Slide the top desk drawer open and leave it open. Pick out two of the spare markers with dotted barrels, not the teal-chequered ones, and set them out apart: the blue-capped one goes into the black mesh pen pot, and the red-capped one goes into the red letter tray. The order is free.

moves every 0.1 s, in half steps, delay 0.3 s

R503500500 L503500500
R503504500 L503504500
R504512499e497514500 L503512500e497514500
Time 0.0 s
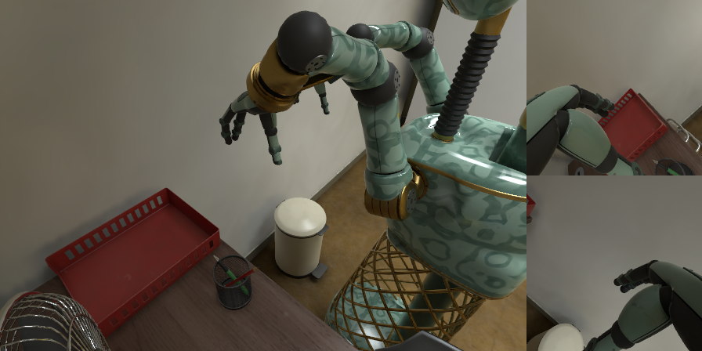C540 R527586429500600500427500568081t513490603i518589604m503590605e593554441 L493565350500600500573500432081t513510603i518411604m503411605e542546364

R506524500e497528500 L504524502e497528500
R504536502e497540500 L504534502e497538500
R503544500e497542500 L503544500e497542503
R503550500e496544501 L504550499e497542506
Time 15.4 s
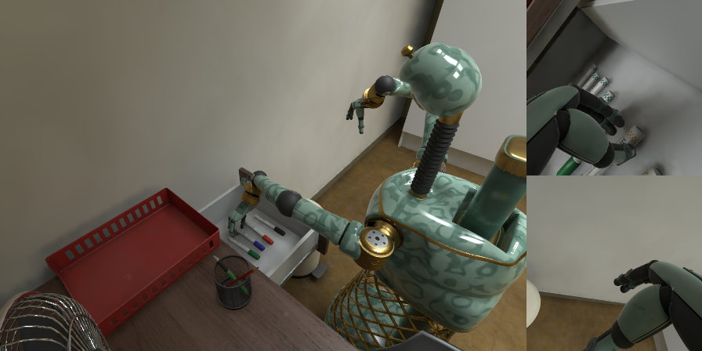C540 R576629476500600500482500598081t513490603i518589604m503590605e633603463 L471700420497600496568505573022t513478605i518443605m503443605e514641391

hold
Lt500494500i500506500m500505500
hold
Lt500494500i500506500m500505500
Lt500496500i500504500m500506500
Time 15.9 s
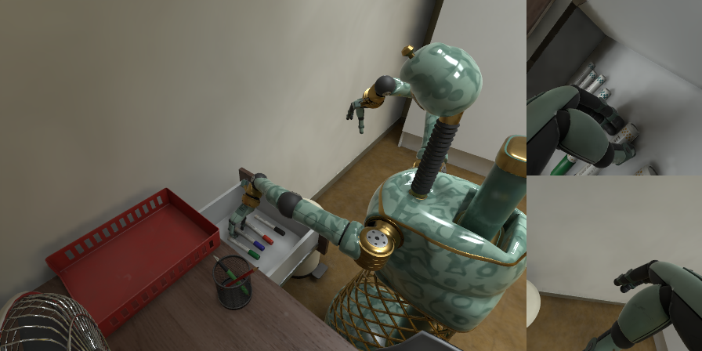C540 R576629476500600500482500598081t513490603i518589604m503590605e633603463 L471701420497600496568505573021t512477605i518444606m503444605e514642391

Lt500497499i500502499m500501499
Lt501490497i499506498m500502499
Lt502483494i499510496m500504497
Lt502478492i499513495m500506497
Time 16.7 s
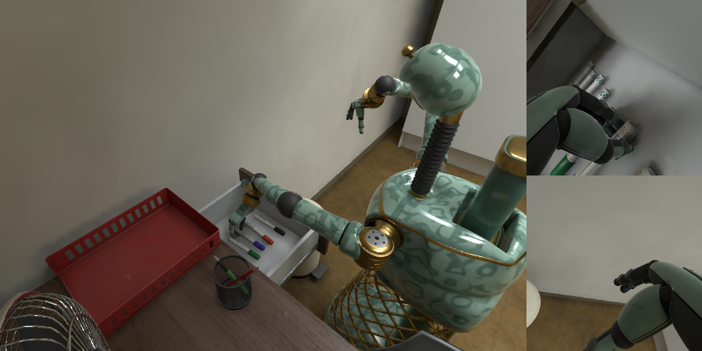C540 R576629476500600500482500598081t513490603i518589604m503590605e633603463 L471701420496600496568505573011t513472605i518449605m503448605e514641391

L508440485498482521500
L510432478497480527500
L510426469496478528500
L510426464496476528500
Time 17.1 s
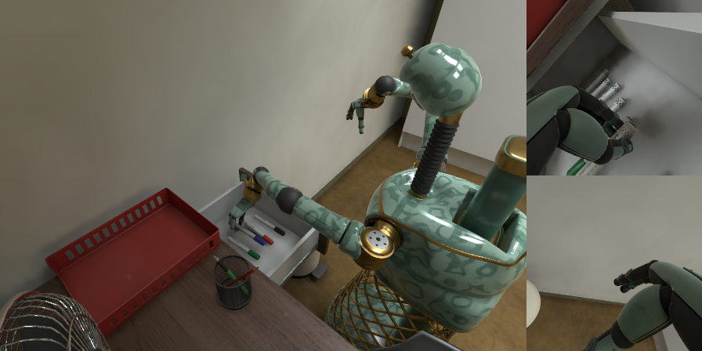C540 R576629476500600500482500598081t513490603i518589604m503590605e633603463 L471690419487599495560512579011t513472604i517449605m504448605e514634390

L510428458497476530500e510452491
L511430455497476530500e522444494
L511430452496476528500e531444499
L511430452496476528500e535446500
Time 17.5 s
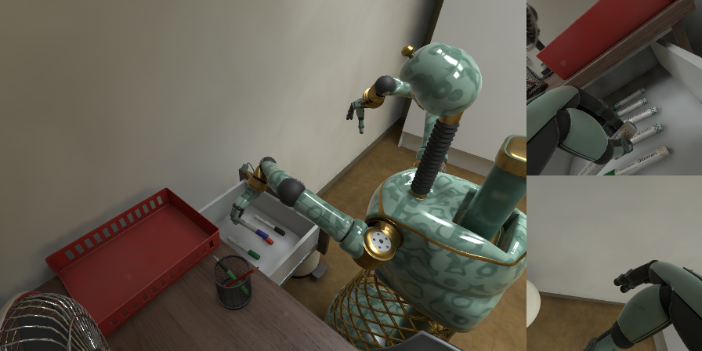C540 R576629476500600500482500598081t513490603i518589604m503590605e633603463 L472674412466593489542526587011t513472604i517449605m504449606e515623387

L511430452497476530500e540450502
L509430451497476530500e544456503
L509432451496476528500e546462506
L509432451496476528500e548468508
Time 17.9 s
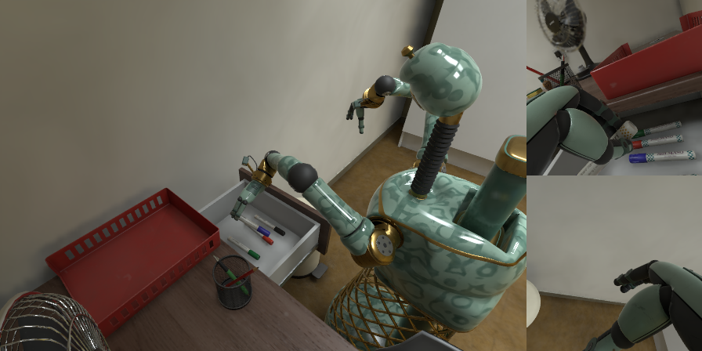C540 R576629476500600500482500598081t513490603i518589604m503590605e633602463 L474658401449584479519534592011t513472604i517449605m504449606e522610386

L511432450496476528500e545474508
L511432450497476530500e537480505
L509432451497476530500
L509432451497476530500
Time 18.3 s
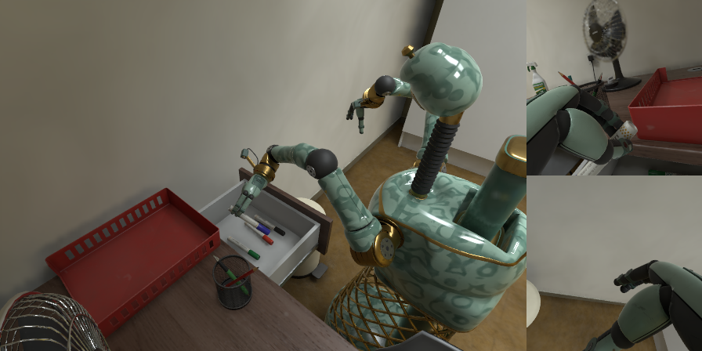C540 R576629476500600500482500598081t513490603i518589604m503590605e633603463 L476642391437571467494538592011t513472604i517449605m504449606e533601386

L508434449494476529500
L508438449494476529500e517494501
L507442451497478530500e518496505
L505446449497478530500
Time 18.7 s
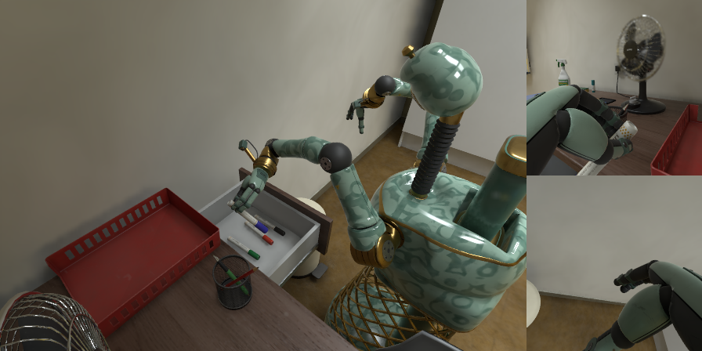C540 R576629476500600500482500598081t513490603i518589604m503590605e633603463 L478627380430555453469536588011t513472604i517449605m504449606e538597384

L505452446496478531500t501481493m500507496
L504458445496476531500
L501464445494476529500e495506507
L500470446494478529500e495508510
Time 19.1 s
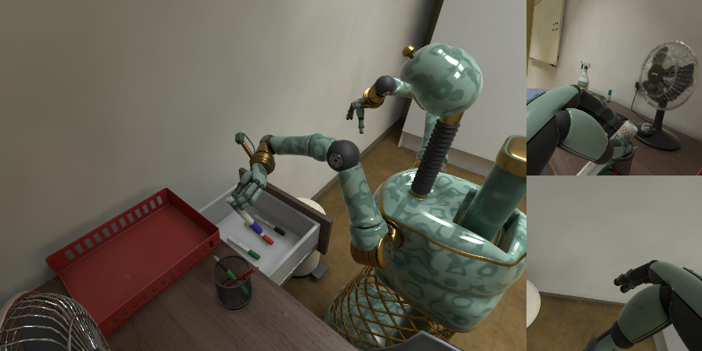C540 R576629476500600500482500598081t513490603i518589604m503590605e633603463 L479614368429537440448529580011t513472604i517449605m504449605e541595383

L501478448496480531500
L500486449496480531500
L499492452494478529500
L499498460493480528500e475518512
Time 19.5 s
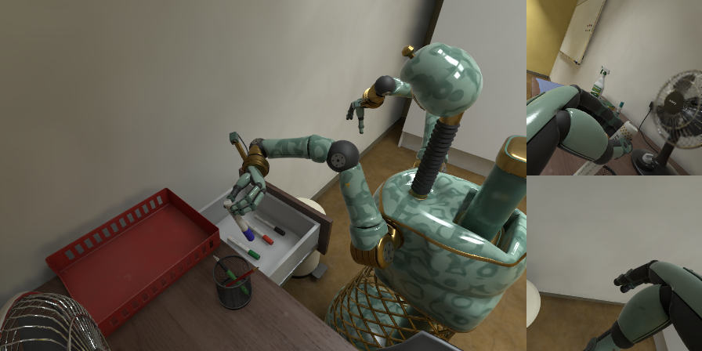C540 R576629476500600500482500598081t513490603i518589604m503590605e633603463 L479607357434519427429517569011t512472604i517449605m503449605e540596383

L500502470495484524500e481518515
L502502482498488518500e484514509
L503502489498494513500
L503500494498498504500
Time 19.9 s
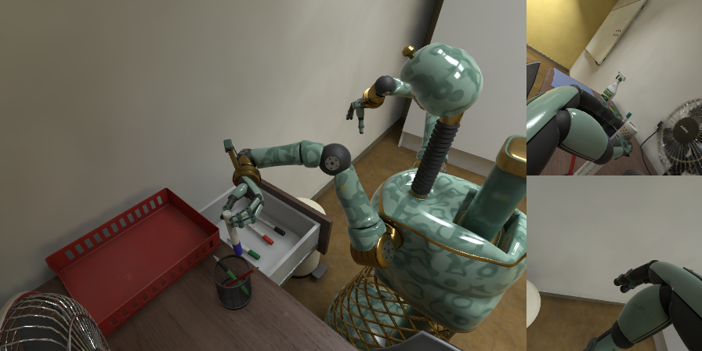C540 R576629476500600500482500598081t513490603i518589604m503590605e633603463 L479605348443503418418504557011t512472604i517449605m503449605e535598383

hold
hold
hold
hold
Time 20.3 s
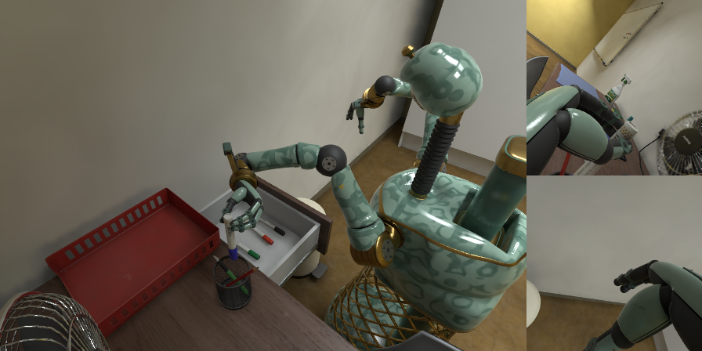C540 R576629476500600500482500598081t513490603i518589604m503590605e633602463 L479605347445499416416501555011t512472604i517449605m503449605e534599384

L500502497
hold
L501502499
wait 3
L503518497
L504536496499498501500
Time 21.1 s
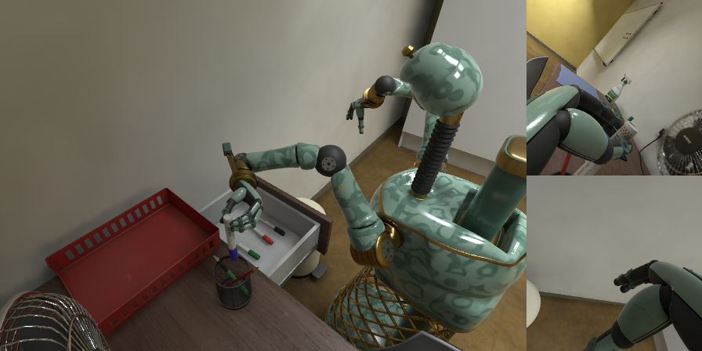C540 R576629476500600500482500598081t513490603i518589604m503590605e633602463 L479605347445499416416501555011t512472604i517449605m503449605e534599384

L504542499
L504546502
L506548503
L504548502
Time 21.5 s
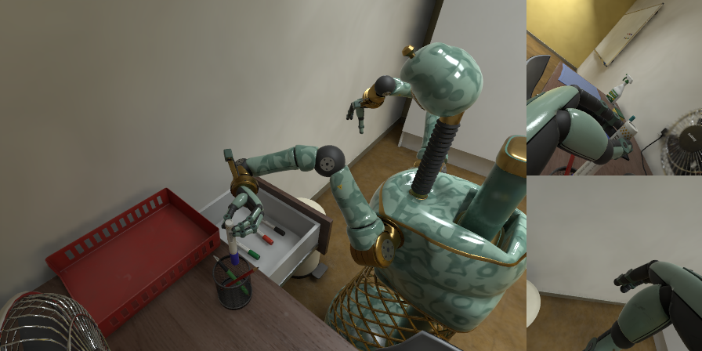C540 R576629476500600500482500598081t513490603i518589604m503590605e633602463 L480611347446498416416501554011t512472604i517449605m503449605e533600385

L503550500
L501550499
L500546497
L500538497
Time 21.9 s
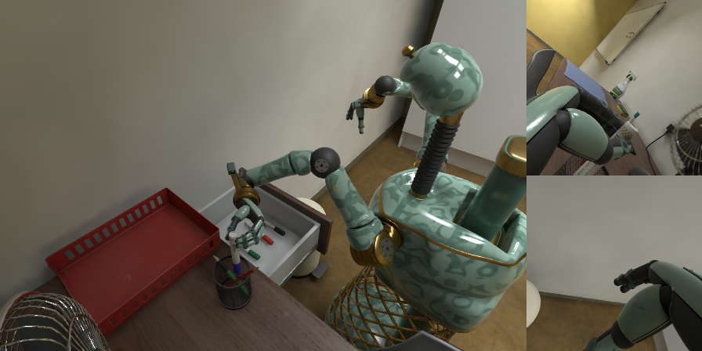C540 R576629476500600500482500598081t513490603i518589604m503590605e633602463 L480622347446498416416501554011t512472604i517449605m503449605e531603387

L501530499
L501522499
L501512499
hold
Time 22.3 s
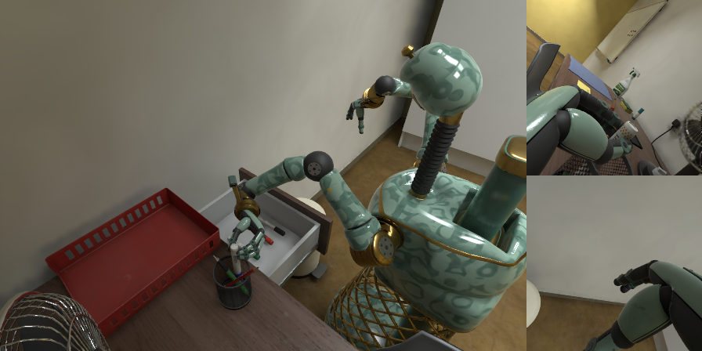C540 R576629476500600500482500598081t513490603i518589604m503590605e633602463 L480631347446498416416501554011t512472604i517449605m503449605e528607388

hold
Lt501486495i500510496m500505498
L503500500t500495499i500503499m500502500
Lt500501500i500499500m500499500
L504498502t500502500i500498500m500498500
L512492513t500503500i500497500m500496500
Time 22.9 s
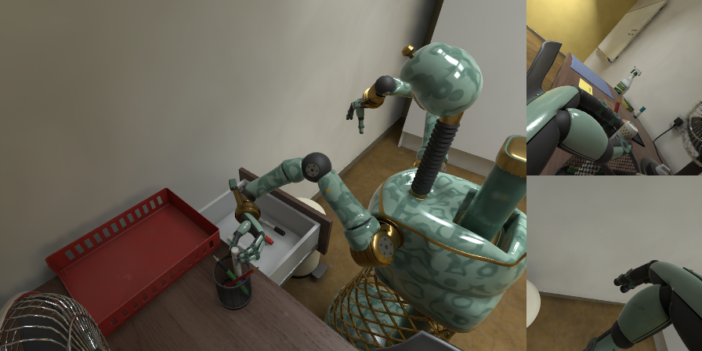C540 R576629476500600500482500598081t513490603i518589604m503590605e633602463 L480632348446498416416501554011t512472604i517449605m503449605e528607389

L521486526500502497500t500504500i500496500m500496500
L523488531501510489500t501505500i500495500m500496500
L520492528502516482500t501503500i500497500
L517498528504520475500
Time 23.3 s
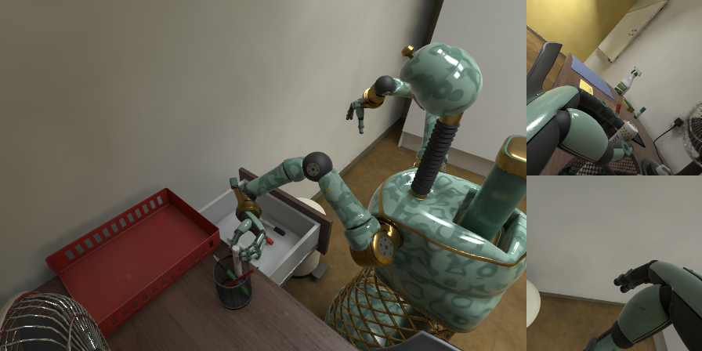C540 R576629476500600500482500598081t513490603i518589604m503590605e633602463 L482631350446498416416501554017t512475605i517446605m503446605e531606390

L514504530504522472500
L511512533506522471500e522486494
L508518536506524471500i501500500e513486491
L507522537504524472500e512490495
